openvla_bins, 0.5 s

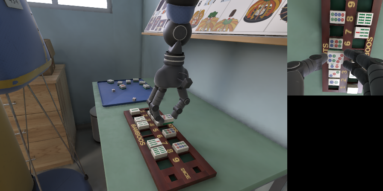R 83 67 507, -4 91 41, -94 10 -31, 36, tips 0 -29 177, 15 30 178, -15 29 179. Camera 1141, 3 -92 -40

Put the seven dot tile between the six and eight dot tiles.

141 157 96 127 127 127 35 128 128 128 128 128 128 128 128 128
